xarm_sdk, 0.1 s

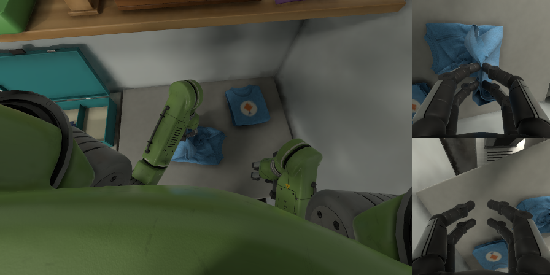R 214 -180 965, 0 0 -100, 0 100 0, 19, tips 18 -18 146, 18 18 147, -18 18 146, -18 -18 146. L 334 146 960, -1 11 -99, -10 99 11, 0, tips 18 7 147, 18 -9 147, -18 -9 146, -18 7 147. Base. Camera 84 11 1598, 35 7 -94, 20 -98 0
right.set_servo_cartesian([214.2, -180.4, 965.4, 179.9, -0.3, 179.8])
right.set_gripper_position(131)
right.move_thumb(18.2, -17.5, 146.4)
right.move_index(18.4, 17.9, 146.5)
right.move_middle(-18.4, 17.7, 146.5)
right.move_ring(-18.4, -18.1, 146.3)
left.set_servo_cartesian([334.5, 145.6, 960.4, 173.7, 0.1, -174.0])
left.set_gripper_position(0)
left.move_thumb(18.4, 6.8, 147.2)
left.move_index(18.4, -8.5, 147.0)
left.move_middle(-18.4, -9.0, 146.4)
left.move_ring(-18.4, 7.4, 147.3)
base.move(0.0, 0.0, 0.0)

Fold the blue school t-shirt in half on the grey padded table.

right.set_gripper_position(130)
right.move_thumb(18.2, -17.6, 146.4)
right.move_index(18.4, 18.2, 146.4)
right.move_middle(-18.4, 17.9, 146.4)
right.move_ring(-18.4, -17.4, 146.2)
left.set_servo_cartesian([336.1, 129.0, 953.3, 171.2, 0.3, -174.0])
left.set_gripper_position(2)
left.move_thumb(18.3, -21.1, 130.3)
left.move_index(18.4, 29.4, 122.2)
left.move_middle(-18.4, 27.7, 122.7)
left.move_ring(-18.4, -30.5, 121.3)
